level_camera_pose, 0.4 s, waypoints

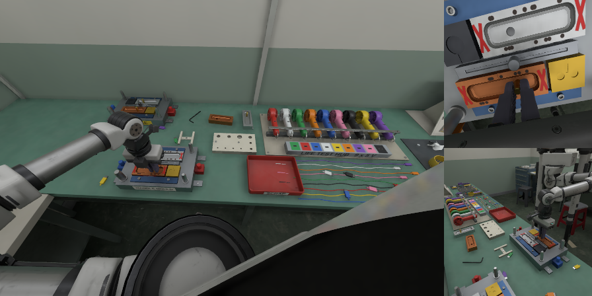R -255 526 312, 0 100 0, 100 0 -4, 9. Base. Head -22 52. Camera 592, 0 79 62, 100 0 0
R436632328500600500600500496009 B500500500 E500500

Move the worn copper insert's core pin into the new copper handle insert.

R436628328500600500600500496000
